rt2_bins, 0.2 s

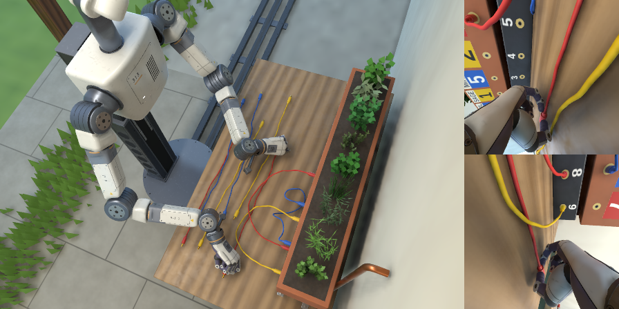R 567 -456 6, 0 -75 -67, 100 0 1, 2, tips 18 34 106, 22 57 108, 7 44 63, -10 42 56, -22 42 51. L 571 126 7, -5 74 -67, -100 -8 -1, 8, tips 18 -28 107, 24 -58 106, 6 -44 63, -10 -41 56, -22 -41 51. Base. Camera 799 -553 1422, -26 35 -90, 91 40 -10

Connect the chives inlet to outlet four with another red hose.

0 128 128 128 128 128 128 255 128 128 128 128 128 128 128 128 128 128 128 128 128 128 128 128 128 128 128 128 128 227 128 127 127 126 125 128 128 128 131 128 128 129 128 128 130 128 128 128
